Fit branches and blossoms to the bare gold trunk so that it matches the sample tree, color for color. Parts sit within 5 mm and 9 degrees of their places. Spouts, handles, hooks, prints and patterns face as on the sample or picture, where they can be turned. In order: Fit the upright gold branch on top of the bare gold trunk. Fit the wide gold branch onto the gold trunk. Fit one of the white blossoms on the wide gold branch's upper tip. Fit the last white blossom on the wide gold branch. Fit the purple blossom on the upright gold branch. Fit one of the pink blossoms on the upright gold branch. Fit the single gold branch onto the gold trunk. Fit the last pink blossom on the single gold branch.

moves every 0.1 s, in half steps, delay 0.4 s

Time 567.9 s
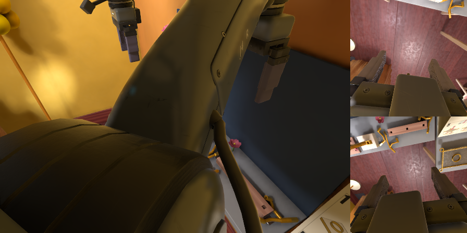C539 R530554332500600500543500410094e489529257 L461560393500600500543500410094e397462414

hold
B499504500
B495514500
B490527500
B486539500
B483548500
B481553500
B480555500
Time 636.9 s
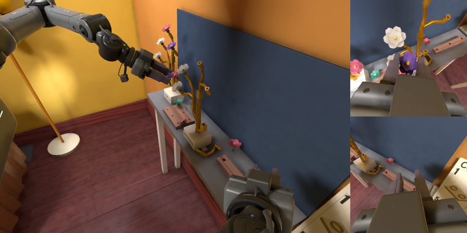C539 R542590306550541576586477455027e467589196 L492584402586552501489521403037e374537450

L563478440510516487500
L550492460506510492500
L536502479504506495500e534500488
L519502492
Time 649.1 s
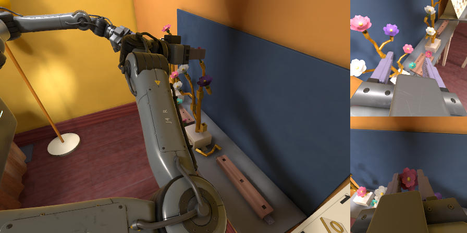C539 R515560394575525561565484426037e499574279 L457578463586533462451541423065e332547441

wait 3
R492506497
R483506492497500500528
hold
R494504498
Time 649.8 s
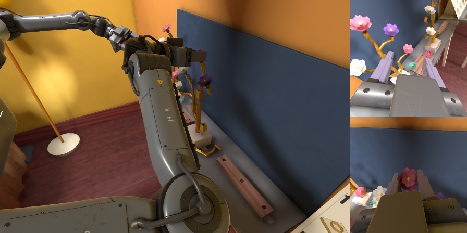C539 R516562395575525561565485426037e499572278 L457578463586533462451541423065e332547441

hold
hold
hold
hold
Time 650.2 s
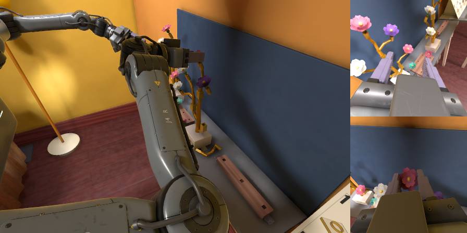C539 R514562394576525561565484426037e499573278 L457578463586533462451541423065e332547441

hold
R499500502
hold
hold
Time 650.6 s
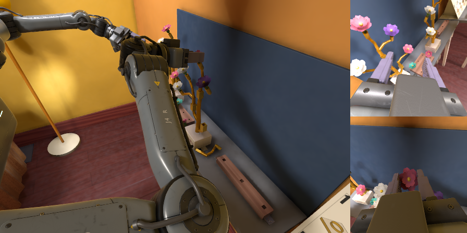C539 R514562394575525560565484426039e499573278 L457578463586533462451541423065e332547441

hold
R487496488 L510508487500500500497
R475492474 L519516472
R476492449498498499500 L530526450
R487494428495498496500 L536536435502498501500
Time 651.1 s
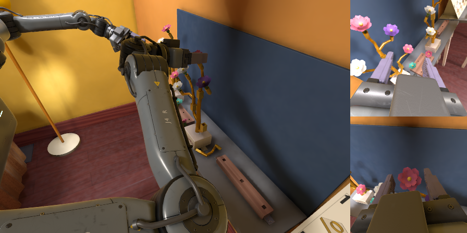C539 R514562394575526561565484426065e499574278 L457578463586533462451541423065e332547441

R513502412495498494500 L542542424502496504497
R538512406493498492500 L543546420502494507500
R551516406492496494500 L541550418502492507497
R551516408492494494500 L537554420504492508500
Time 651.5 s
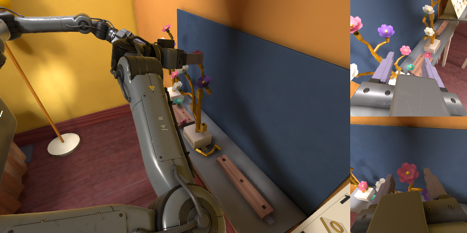C539 R509561388575526561566483427065e498578275 L461582457586533462450541423062e333547442

R550516410492492494500 L533554420504492508497
R553514410495490494500e432576441 L533554420504490508500
R556516409496488495500e446550442 L533556422504486511497
R558516409494488495500e468518429 L534556421504486511500e566500519
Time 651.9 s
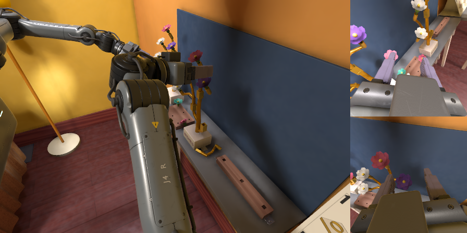C539 R515563367575526562567476429065e495589256 L470592439586537466452540422056e337547443

R557518410495488496500 L534556421504484508497e576502519
R554518411497486498500 L532554424502482507500e586512515
R553518412497486498500 L530558423501480508497e600520510
R555518414497486498500 L535556424501478506500e609528504
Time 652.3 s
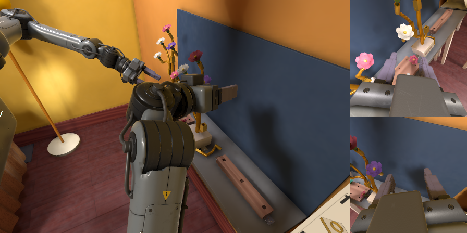C539 R526566347570525566571470436065e482605242 L477604421586544475456539419050e346547447

R556518412498486499500 L538554426498474503497e619538494
R553518412498486499500 L541554428495470504500
R551516416500488500500 L542550431492468501497
R548514423502492501500 L542544437488468499500
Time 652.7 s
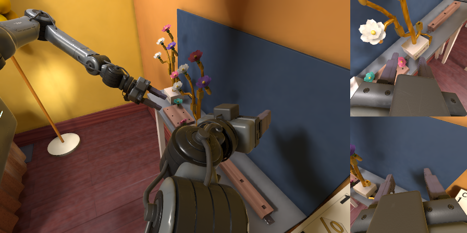C539 R538571327564526573577466445065e476602221 L484617403586550487464538415044e366550450

R534512441502494501500 L541538446486468499497e592558454
R522508461 L542532454484468501500e579552452
R512504481 L540526463484468501497e556558452
R504502495 L537524468483468500500
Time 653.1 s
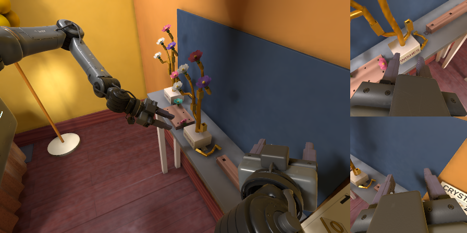C539 R550575307556527579582465454065e470597206 L493629387585552504483534408038e392560446

L536520472482468501500
L539516474482470504500
L540514480482470504500
L540512483482470504500
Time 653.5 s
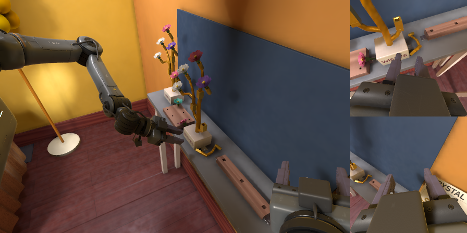C539 R555576298553526580583466456065e467595202 L502636375583553518507523403032e409574435

L542512487482470507497
L545516494482472507500
L547528508489480504500
L550536520496490502500
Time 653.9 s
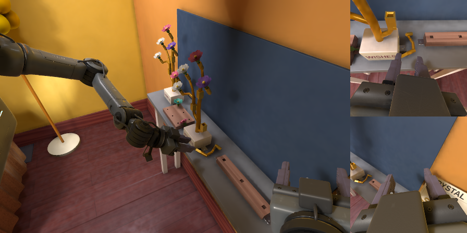C539 R555576297554527580583466456065e467595202 L510640370575559530530509405032e413590422

L540534523
L528526516
L514516508
hold
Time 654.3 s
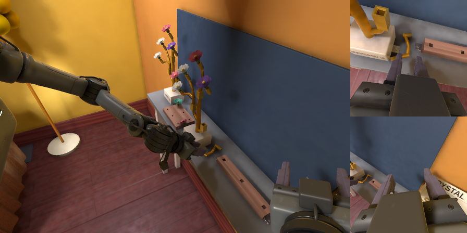C539 R555576297554527580583466456065e467595202 L520645368565566537549501413029e416602408

hold
hold
hold
hold
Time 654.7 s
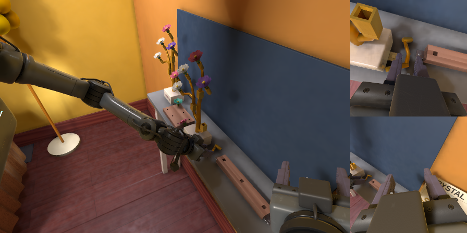C539 R555576298554526580583466456065e467595202 L527651372565566537550500413029e419602404

L510510507498500499500
L520522513498500499471
L523524512
L520520510
L511512508
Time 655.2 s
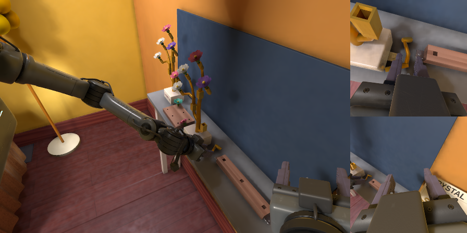C539 R555576298554527580583466456065e467595202 L527651372565566537549500413029e419602404

hold
L500500500
hold
hold
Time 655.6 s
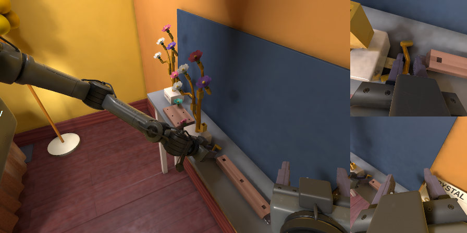C539 R555576297554527580583466456065e467595202 L532656375565566537550500413018e421602402

hold
R486508509498498499497 L495484496
R470516520498494499500 L488468493
R452526531498486493500 L480458490496506495500e483494532
R441530538497476488500 L472456487494514488500e470490550
R441528538498470483500 L474458488492522481500
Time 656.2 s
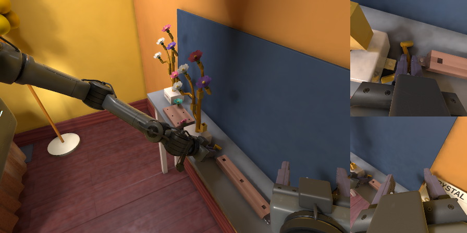C539 R554577298553527580583465456065e467595202 L532655374565566537549499413011e421602402

R448524533496468482497 L478466486490526480500
R455522526494468481500 L482472487490528480500
R460520523496468482497 L484474488487528480500
R462518521497468480500 L483476490487530480500
